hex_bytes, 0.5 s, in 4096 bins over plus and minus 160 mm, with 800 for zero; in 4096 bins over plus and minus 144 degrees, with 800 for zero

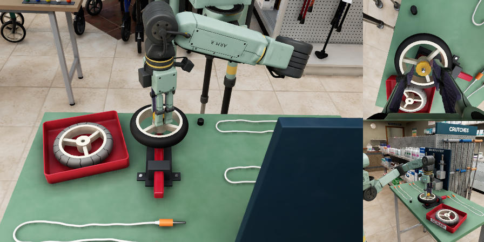R -27 550 624, 0 100 0, 43 0 -90, 42. Camera 670, 4 68 73, 100 -6 0

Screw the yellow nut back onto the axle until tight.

7FF7FB800802801561A59
